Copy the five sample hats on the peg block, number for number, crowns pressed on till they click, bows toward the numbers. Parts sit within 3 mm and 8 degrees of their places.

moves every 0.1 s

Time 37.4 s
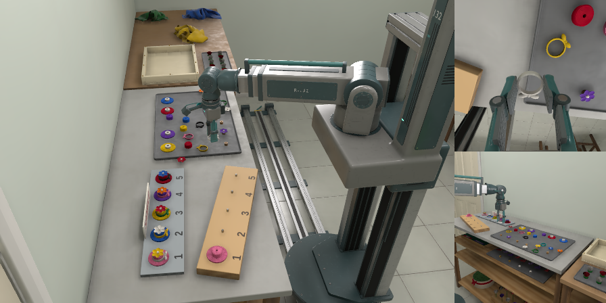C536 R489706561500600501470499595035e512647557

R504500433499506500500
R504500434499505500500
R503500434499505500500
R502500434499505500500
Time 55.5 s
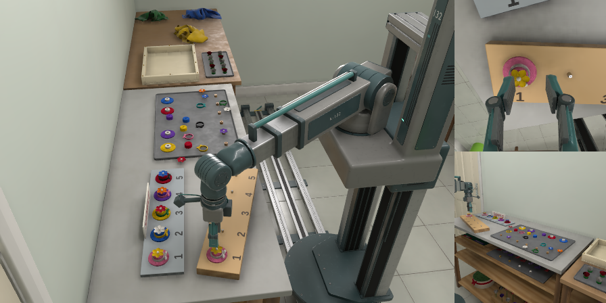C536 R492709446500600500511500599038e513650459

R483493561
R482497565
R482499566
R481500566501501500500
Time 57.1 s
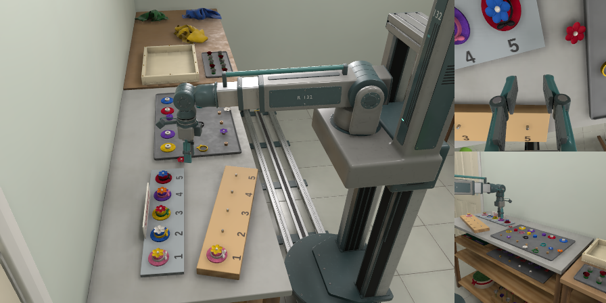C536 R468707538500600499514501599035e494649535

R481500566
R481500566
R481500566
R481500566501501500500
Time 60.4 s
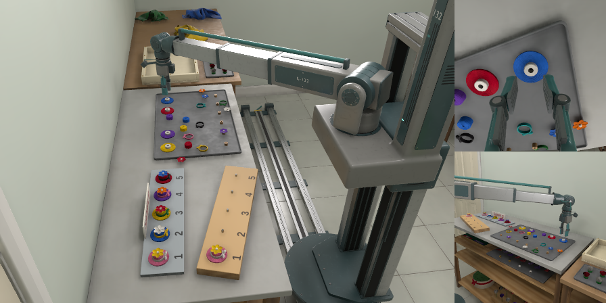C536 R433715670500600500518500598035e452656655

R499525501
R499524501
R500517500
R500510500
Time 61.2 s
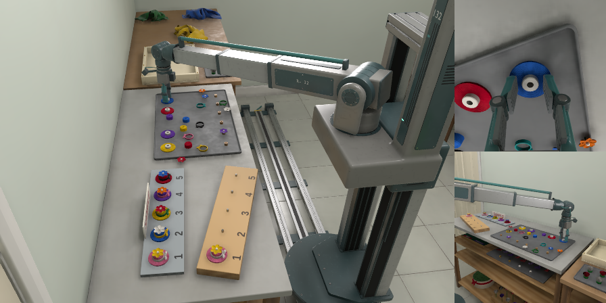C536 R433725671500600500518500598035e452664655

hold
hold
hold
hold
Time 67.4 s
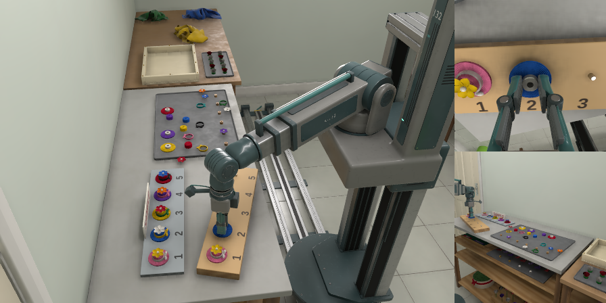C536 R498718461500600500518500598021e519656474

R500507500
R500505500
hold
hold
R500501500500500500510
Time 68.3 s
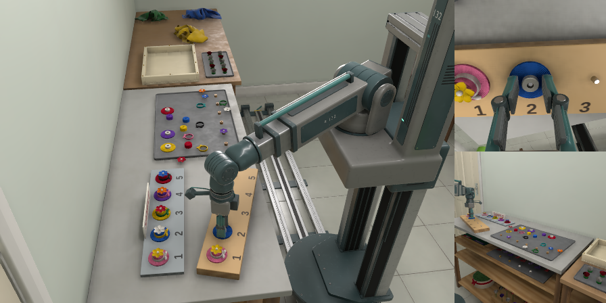C536 R498719461500600500518500598032e519658474

hold
R500489500
R499479503
R496472516
R492473532500500500510
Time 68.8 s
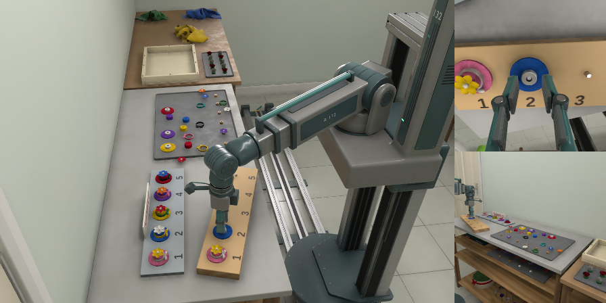C536 R498714462500600500518500598032e518653475

R488479549
R485486559
R483493565
R483497567
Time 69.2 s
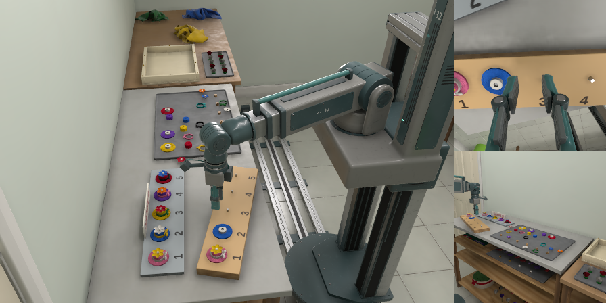C536 R493708481501600499518501598032e516649491

R483499568
R483500568
R482500568
R482501568
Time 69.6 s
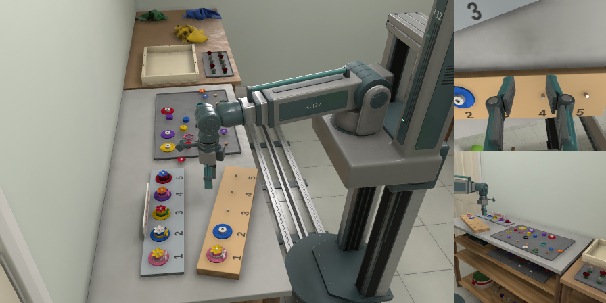C536 R488707504501600499518501598042e512648510

R482501569
R482501569
R482500569
R482500568
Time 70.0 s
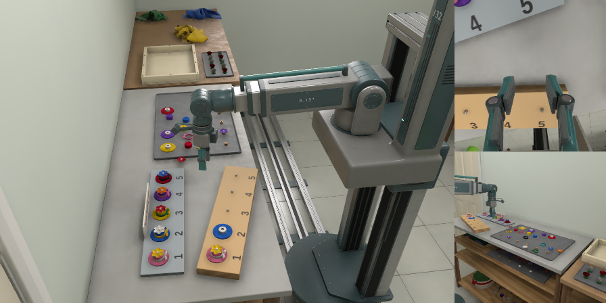C536 R482707528500600499518501598042e506648529

R482500568
R482500568
R482500568
R482500568
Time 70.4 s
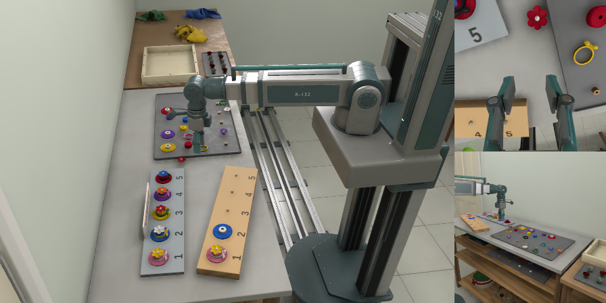C536 R476707552500600499518501598042e500648548

R482500568
R482500569
R482501568
R482502568
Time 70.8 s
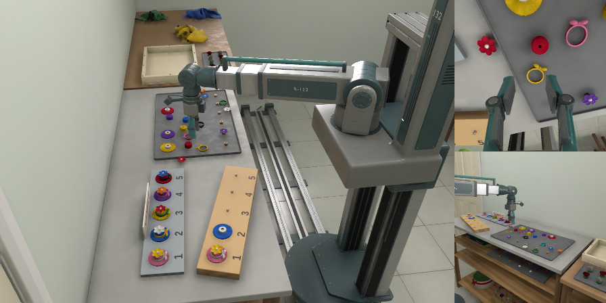C536 R470707576500600499518501598042e494649568

R482505568
R482508568
R483512567
R483515565
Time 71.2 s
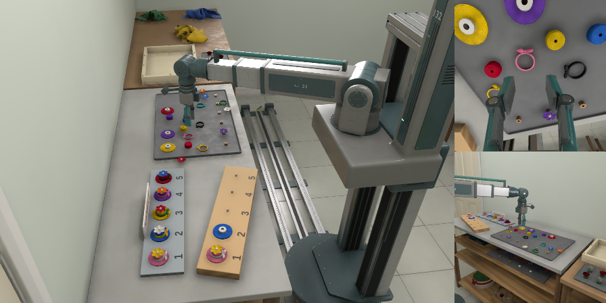C536 R464710599500600499518501598042e487651589

R484515562
R485513558
R488509549
R490505538
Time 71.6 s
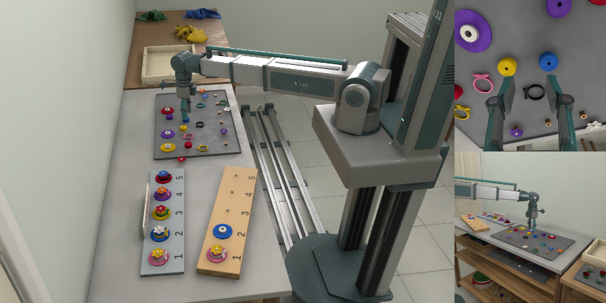C536 R460714620500600499518501598042e481655607

R494502522
R497500510
hold
hold
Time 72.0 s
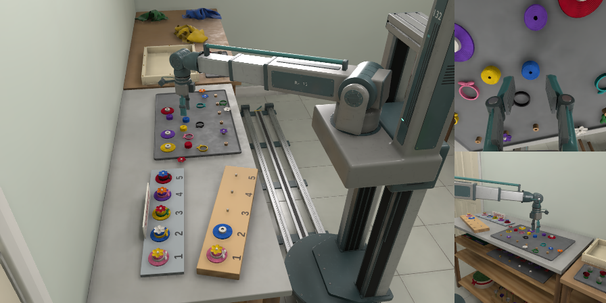C536 R458715626500600500518500598042e479655613

hold
R500511500
R501520500
R501526500
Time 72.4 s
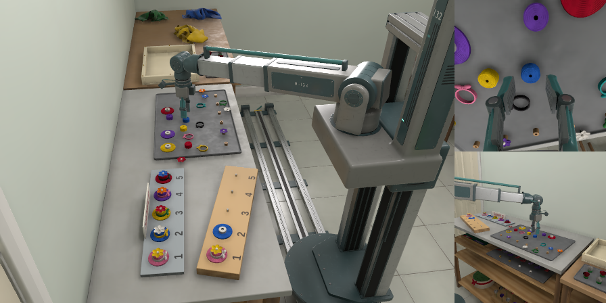C536 R458719626500600500518500598042e479658612

R500523500
R500517500
R500511500
hold
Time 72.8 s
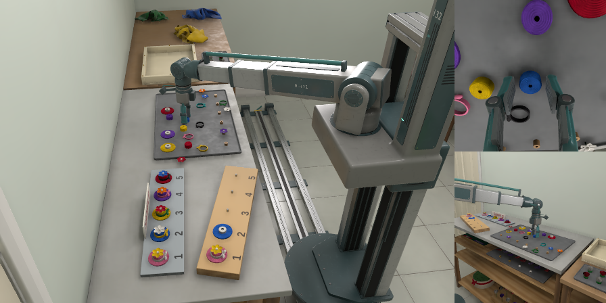C536 R458725626500600500518500598042e479664613

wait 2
R500500500500500500460
R500500500500500500460
R500500500500500500460
R500500500500500500460
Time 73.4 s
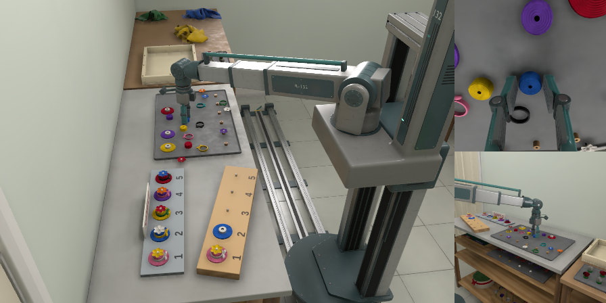C536 R458725626500600500518500598030e479664613

hold
hold
hold
hold
R500489500
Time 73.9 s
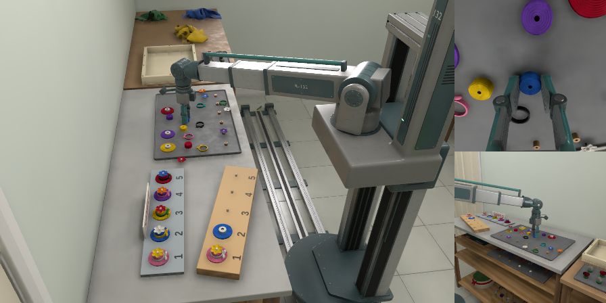C536 R458725626500600500518500598028e479664613

R500478498
R502466491
R505461481
R509463466
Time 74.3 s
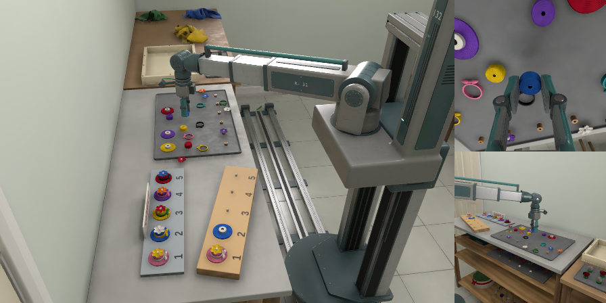C536 R459714622500600500518500598028e480656610

R513468452
R515479442
R516487438
R516495436
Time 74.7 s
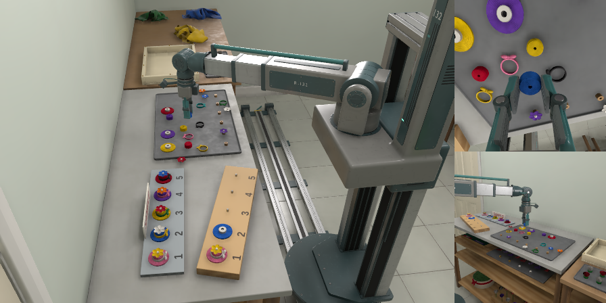C536 R464706602500600500518500598028e485648593

R516498436
R517500435
R517500435
R517500435
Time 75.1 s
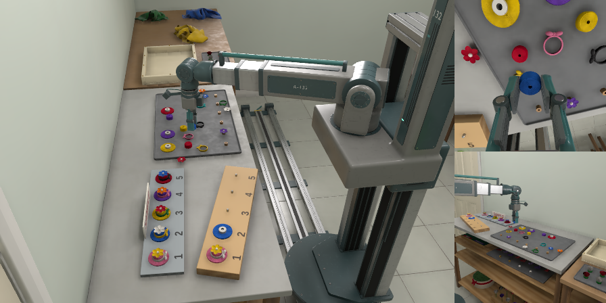C536 R469706580500600500518499598028e492647573

R516500436
R517500436
R517500436
R517500435
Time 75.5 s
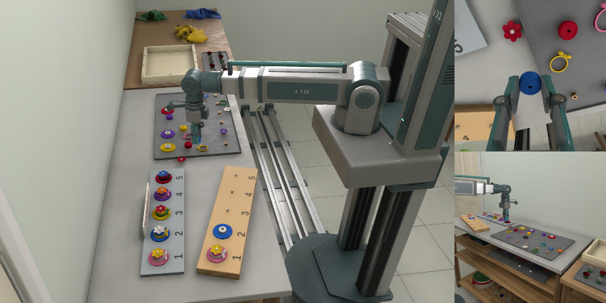C536 R475706557500600501518499598028e498647554

R516500435
R516500435
R517500436
R517500436
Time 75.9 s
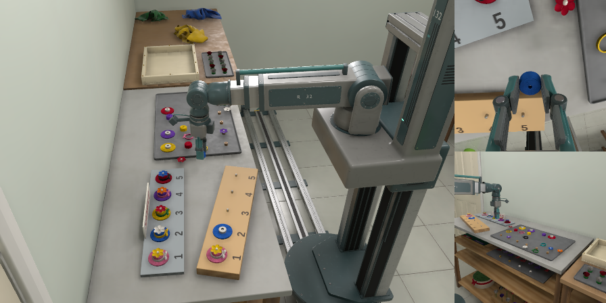C536 R480706534500600501518499598028e504647536

R517500436
R516500435
R516500435
R516500435
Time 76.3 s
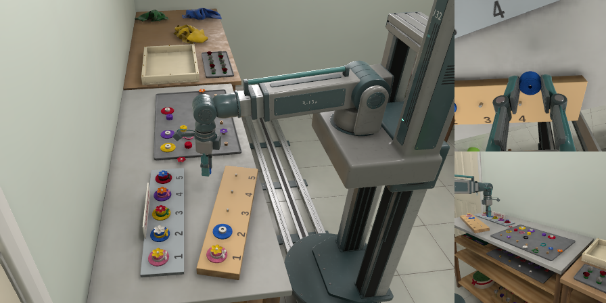C536 R486706512500600501518499598028e510647518

R517500436
R517500436
R517500436
R516500435
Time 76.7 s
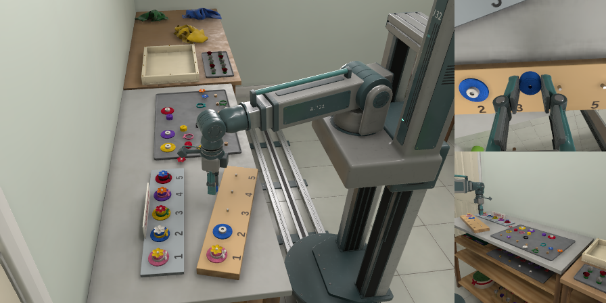C536 R491706489500600501518499598028e514647500

R516500435
R515500438
R514500443
R512500453
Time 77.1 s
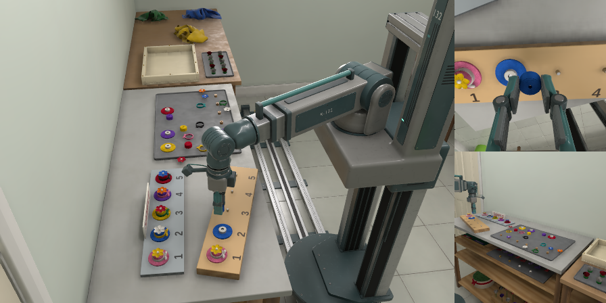C536 R496706468500600501518499598028e518647482

R509499464
R505499479
R502500490
hold
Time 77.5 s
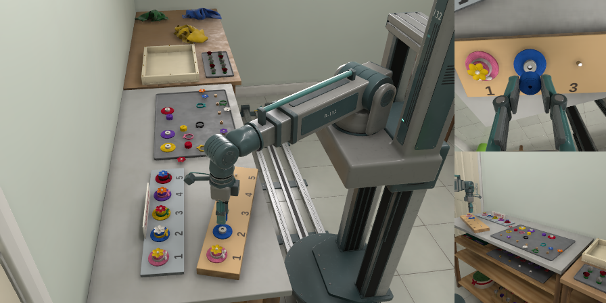C536 R498706461500600500518500598028e519647474

hold
hold
R500511501
R500521501
R499526500
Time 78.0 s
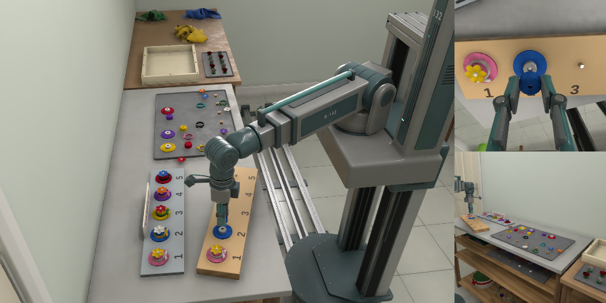C536 R498709461500600500518500598028e519650474

R499523500
R500517500
R500513500
R500510500
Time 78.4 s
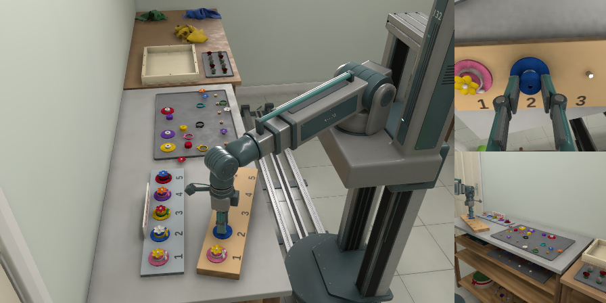C536 R498716461500600500518500598028e519655474

R500509500
R500509500
R500509500
R500507500
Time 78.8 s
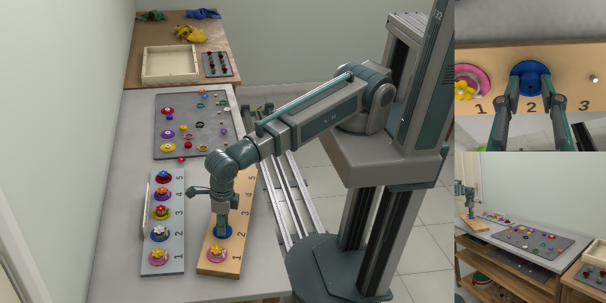C536 R498718461500600500518500598028e519657474

hold
hold
R500502500
R500498500
R500497500
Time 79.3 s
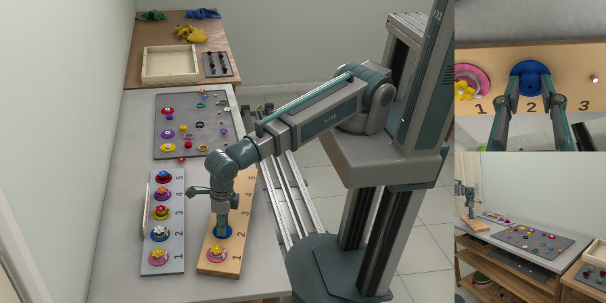C536 R498718461500600500518500598028e519657474

hold
hold
R500499500
hold
R500500500
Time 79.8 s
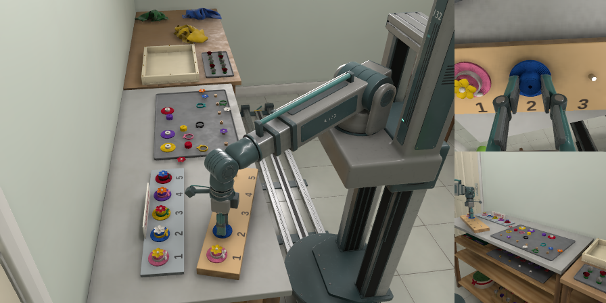C536 R498718461500600500518500598028e519657474

R500502500
R500504500500500500510
hold
R500502500
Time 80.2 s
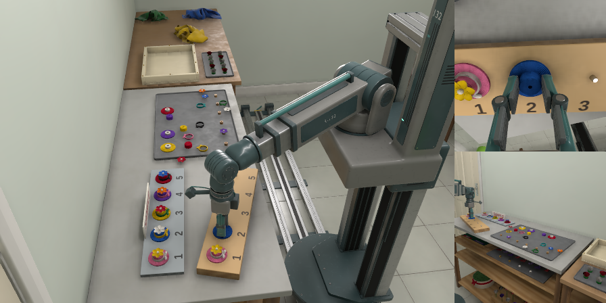C536 R498719461500600500518500598035e519657474

hold
hold
hold
R500489500
R499479503500498500500
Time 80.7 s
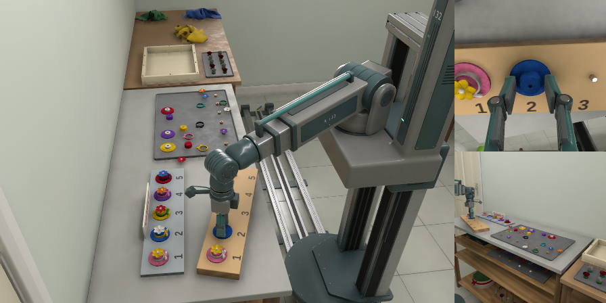C536 R498717461500600500518500598039e519657474

R497473515500492500500
R494475531500484500509
R492481547500473500500
R490487557500463500500
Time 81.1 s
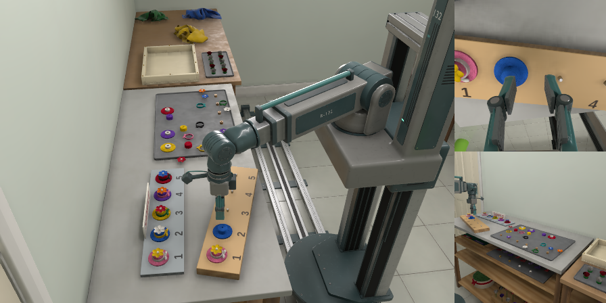C536 R496709472500600500497500600041e518650482

R489493563500457501500
R488497565500455501500
R488499566501455501500
R488500565501455500500
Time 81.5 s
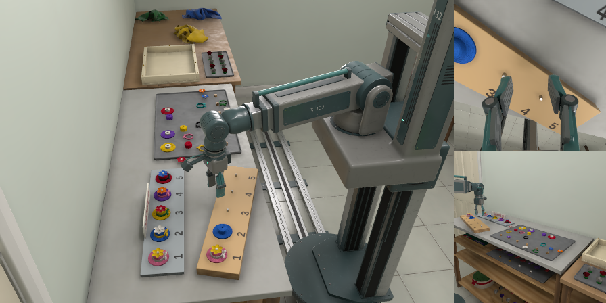C536 R492707494500600499446501584047e516648500

R487501565501455500500
R487501565501455500500
R487500566501455501500
R488500566501455501500
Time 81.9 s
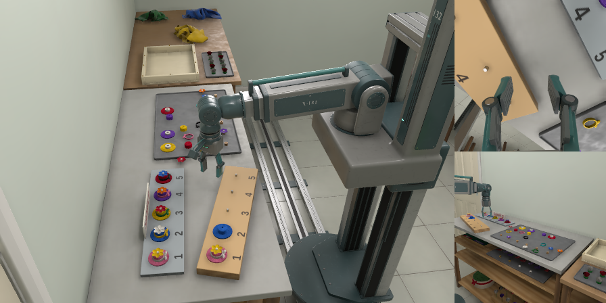C536 R488707517500600499411501545047e513648518

R488501566501455501500
R487503565501455500500
R487506565501455500500
R487510564501455500500
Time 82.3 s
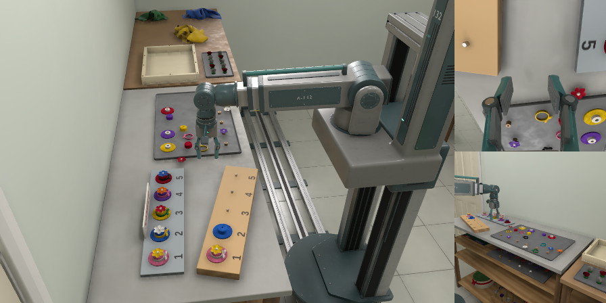C536 R485708540500600499400500493047e510649536

R488515564501455501500
R488517563501456501500
R488516561501459500500
R489513556501464500500
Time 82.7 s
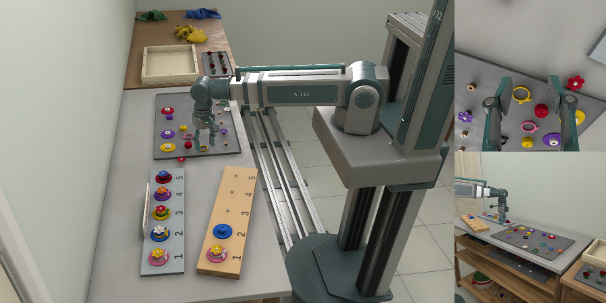C536 R481714561500600499417500444048e506653554

R491509547501473500500
R493505536501481500500
R496502522501489500500
hold
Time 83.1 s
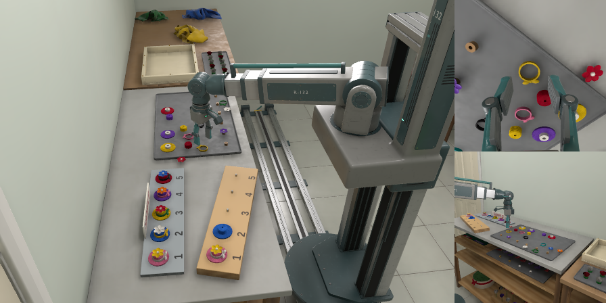C536 R479716573500600500431500427048e502655565

hold
hold
R499510500
R499520500
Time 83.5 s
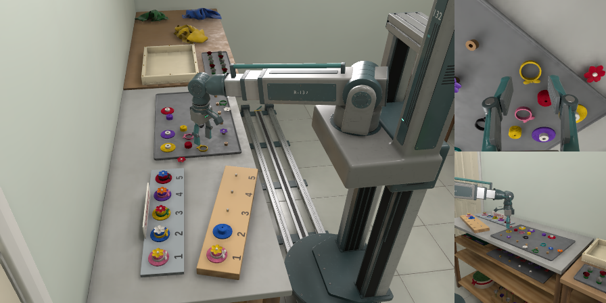C536 R479717574500600500432500427047e502656566

R499525501
R500523500
R500516500
R500511500
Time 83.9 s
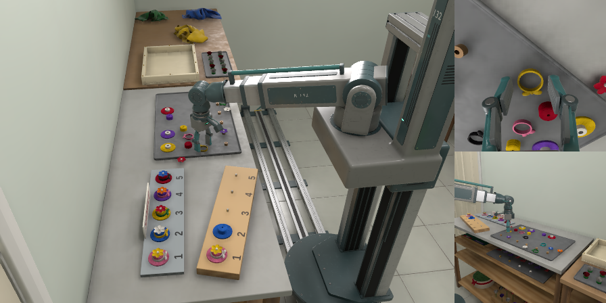C536 R479725574500600500432500427048e502662566

hold
hold
hold
R500500500500500500460
R500500500500500500460
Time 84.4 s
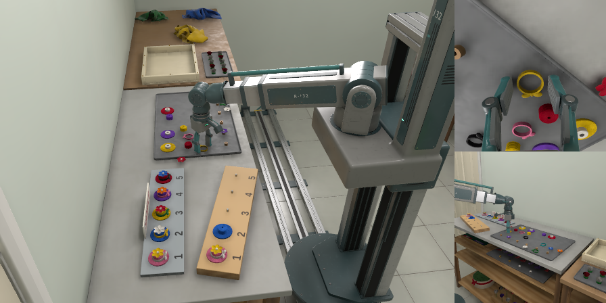C536 R479726574500600500432500427045e502663566

R500500500500500500460
R500500500500500500460
hold
hold
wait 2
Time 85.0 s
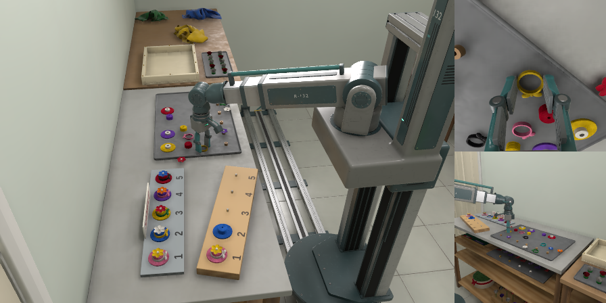C536 R479726574500600500432500427035e502663566

R500489500
R501478498500501500500
R502465491500508500500
R504460481500517500500
